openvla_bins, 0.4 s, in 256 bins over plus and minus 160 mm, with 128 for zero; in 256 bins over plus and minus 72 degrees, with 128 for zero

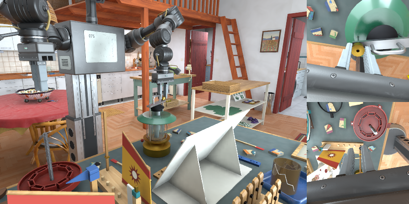R -324 -45 553, 1 97 24, -83 -13 54, 15. L 48 -29 977, 0 97 24, -78 15 -61, 25. Base. Camera 490, 0 -97 -24

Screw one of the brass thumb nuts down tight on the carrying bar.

128 128 128 128 128 128 36 128 128 128 128 216 150 45 128 128 128
